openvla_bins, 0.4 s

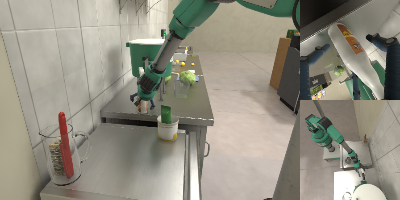R -37 -2 1230, -12 29 95, -98 9 -15, 128. Camera 522, -1 -93 -37

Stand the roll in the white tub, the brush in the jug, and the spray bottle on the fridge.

128 128 128 128 128 128 175
